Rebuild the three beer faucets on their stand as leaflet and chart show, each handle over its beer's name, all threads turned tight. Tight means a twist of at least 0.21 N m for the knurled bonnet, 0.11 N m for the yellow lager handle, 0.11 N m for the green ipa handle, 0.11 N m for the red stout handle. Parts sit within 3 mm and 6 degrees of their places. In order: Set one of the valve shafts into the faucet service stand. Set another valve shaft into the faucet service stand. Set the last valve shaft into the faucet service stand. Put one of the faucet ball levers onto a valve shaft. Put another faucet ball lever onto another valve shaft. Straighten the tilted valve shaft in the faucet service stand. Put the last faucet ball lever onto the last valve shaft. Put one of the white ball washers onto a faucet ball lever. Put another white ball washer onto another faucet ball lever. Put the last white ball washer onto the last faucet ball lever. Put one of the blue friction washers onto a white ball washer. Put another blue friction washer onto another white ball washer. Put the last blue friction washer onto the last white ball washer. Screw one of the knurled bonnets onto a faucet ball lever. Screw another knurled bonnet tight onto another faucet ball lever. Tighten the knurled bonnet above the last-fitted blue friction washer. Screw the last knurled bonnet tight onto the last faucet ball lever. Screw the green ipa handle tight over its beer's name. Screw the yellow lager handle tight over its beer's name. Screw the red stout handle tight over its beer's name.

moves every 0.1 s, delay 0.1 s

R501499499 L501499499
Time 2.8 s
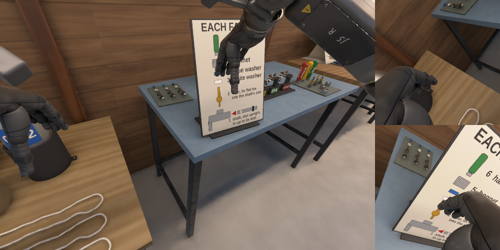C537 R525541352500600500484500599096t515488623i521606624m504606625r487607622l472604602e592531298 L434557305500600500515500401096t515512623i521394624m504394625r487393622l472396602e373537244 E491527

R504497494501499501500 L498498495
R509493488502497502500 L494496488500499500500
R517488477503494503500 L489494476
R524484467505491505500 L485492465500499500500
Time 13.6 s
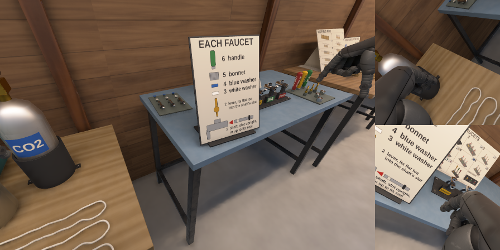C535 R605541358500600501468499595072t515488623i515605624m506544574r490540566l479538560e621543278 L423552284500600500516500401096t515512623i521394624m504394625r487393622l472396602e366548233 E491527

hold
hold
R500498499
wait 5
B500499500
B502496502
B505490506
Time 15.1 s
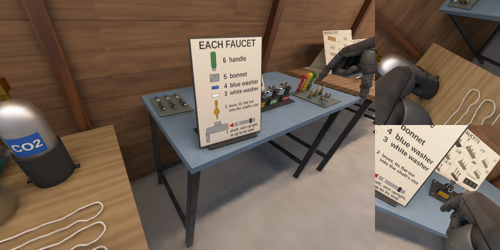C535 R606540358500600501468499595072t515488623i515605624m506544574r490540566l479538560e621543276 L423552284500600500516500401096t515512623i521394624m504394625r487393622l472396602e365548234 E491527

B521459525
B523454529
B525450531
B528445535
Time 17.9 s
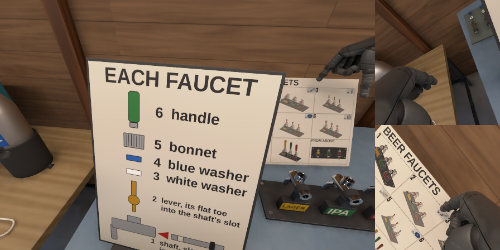C535 R605540358500600501468499595072t515488623i515605624m506544574r490540566l479538560e620542277 L422552284500600500516500401096t515512623i521394624m504394625r487393622l472396602e366548232 E491527

hold
hold
hold
hold
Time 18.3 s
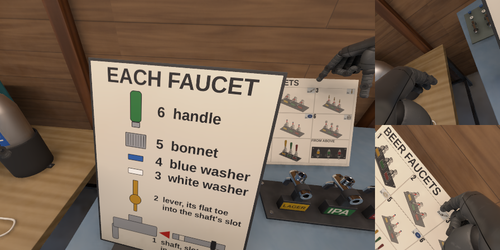C535 R606540358500600501468499595072t515488623i515605624m506544574r490540566l479538560e621543278 L423552284500600500516500401096t515512623i521394624m504394625r487393622l472396602e366548233 E491527

hold
E498500
E481501
E452503
E418505
E394507
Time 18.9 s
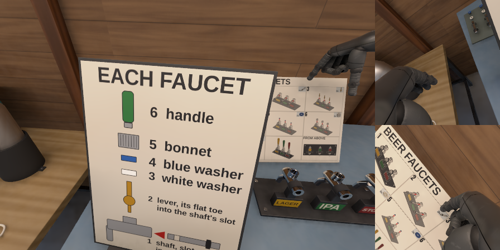C535 R597540364500600501462499592072t515488623i515605624m506544574r490540566l479538560e618542285 L419552279500600500522500402096t515512623i521394624m504394625r487393622l472396602e366548225 E488527

E387507
E401506
E432504
hold
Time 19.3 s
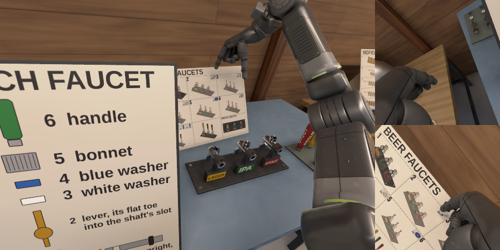C535 R530540392499600501427499568072t515488623i515605624m506544574r490540566l479538560e582542329 L405552240500600500561500421096t515512623i521394624m504394625r487393622l472396602e379548169 E463528

hold
hold
hold
hold
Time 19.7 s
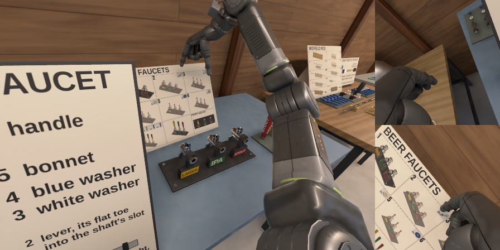C535 R509540395499600500419499558072t515488623i515605624m506544574r490540566l479538560e568543339 L404552228500600500570500429096t515512623i521394624m504394625r487393622l472396602e387548154 E455529

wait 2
Re503496498
Re506492496
Re507491495
Re508490494
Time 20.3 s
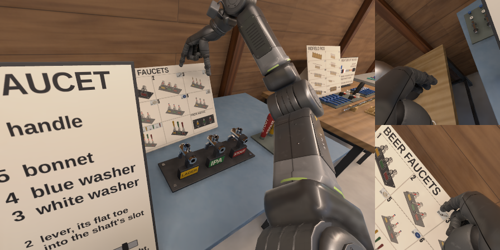C535 R509541395499600500418499558072t515488623i515605624m506544574r490540566l479538560e569541338 L403553228500600500570500429096t515512623i521394624m504394625r487393622l472396602e387548154 E455529

Re507489494
Re507488494
Re506489494
Re506489494
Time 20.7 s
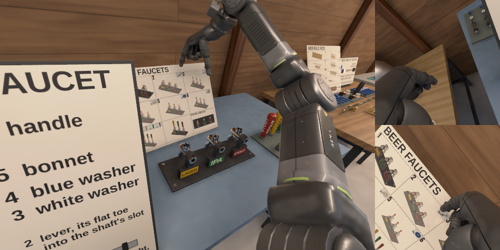C535 R509540395499600500419499558072t515488623i515605624m506544574r490540566l479538560e572537336 L404553228500600500570500429096t515512623i521394624m504394625r487393622l472396602e387548154 E455529

Re505489494
Re504488494
R500499499e504487493
Re503489494
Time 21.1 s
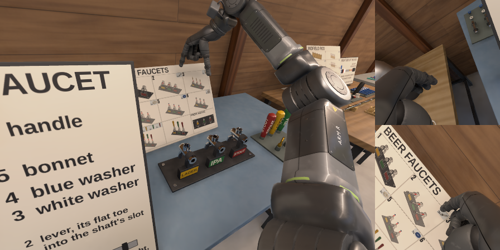C535 R509540395499600500419499558072t515488623i515605624m506544574r490540566l479538560e574532334 L404553228500600500570500429096t515512623i521394624m504394625r487393622l472396602e387548154 E455529

hold
hold
hold
R493502494501496501500t500504501i500491501
R485506488502492501500t500510501i500486501
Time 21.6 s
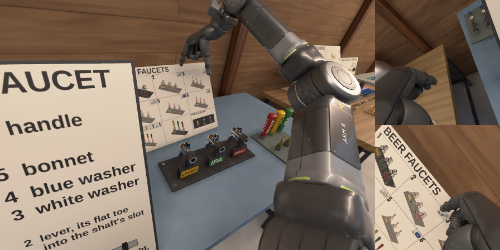C535 R509540395499600501419499558072t515488623i515605624m506544574r490540566l479538560e575529332 L404552228500600500570500429096t515512623i521394624m504394625r487393622l472396602e387548154 E455529

R473511479503488501500t500511501i500485501
R464515473503487502500t500513500i500487500e501504502
R457517469503486503500t500512500i500487500
R455517469503486503500t500512500i500488500
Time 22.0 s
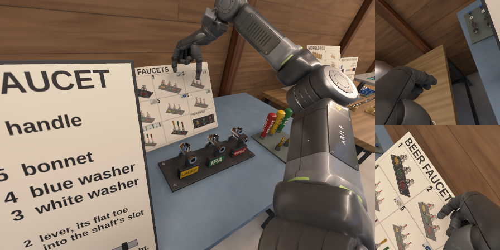C535 R499544388497600504411496546050t515501624i515587625m506544574r490540566l479538560e575532332 L404552228500600500570500429096t515512623i521394624m504394625r487393622l472396602e387548154 E455529

R454516469504486502500t500512500i500488500
R453516470504486502500t500511500i500488500
R453515470503487502500t500510500i500495500e484496505
R454515471503487503500t500509500i500495500e481496506
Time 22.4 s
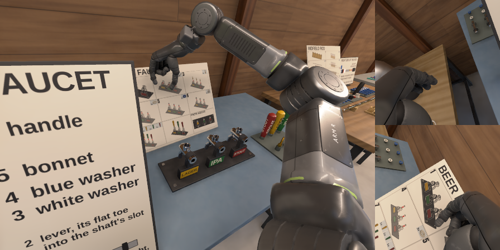C535 R481552377494599508404492528027t515516624i515571625m506544574r490540566l479538560e572533335 L404553228500600500570500429096t515512623i521394624m504394625r487393622l472396602e387548154 E455529

R454515472503487503500i500499500e478495506
R453516473503487502500t500508498i501487497m500500499r500500499l500501499e474497507
R452516473503487502500t500501500i500498500m500500501r501500500e470496507
R452515473504487502500t500501500i500499500m500500501e466497507
